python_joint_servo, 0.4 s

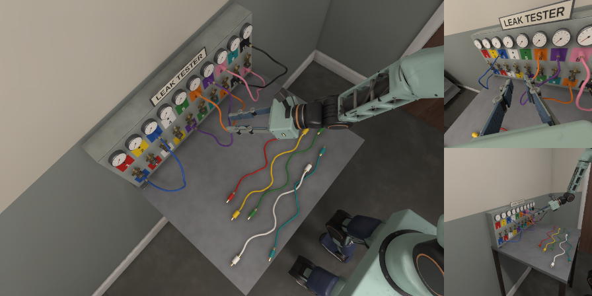R joints 35 34 11 129 -65 -50 14, 577 -26 218, 78 45 -43, 51 -86 1, 28. Torso joints 405. Base. Camera 319 224 938, 30 -21 -93, -75 -65 -10
arm.servo_j([0.612, 0.587, 0.196, 2.260, -1.128, -0.878, 0.240])
arm.gripper.move(0.028)
torso.move(0.405)
base.move(0.000, 0.000, 0.000)

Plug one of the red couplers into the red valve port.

arm.servo_j([0.616, 0.752, 0.160, 2.190, -1.539, -0.964, 0.227])
